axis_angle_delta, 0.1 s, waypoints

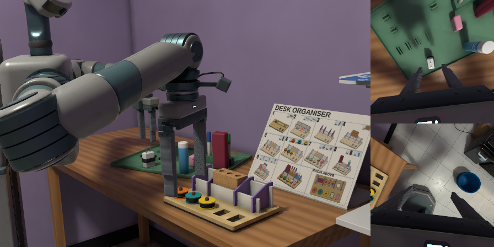R 349 -480 972, 0 0 -100, -63 -78 0, 128. L 398 459 850, 0 -1 -100, 44 -90 1, 64. Base. Camera 158 -1353 1269, 21 96 -20, 97 -22 -4

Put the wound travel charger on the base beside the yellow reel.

right position: 0.0 -0.1 0.0
left position: -0.1 0.6 -1.5; rotation: 0.82 -0.06 0.58 0.4
base: 0.0 0.0 0.0
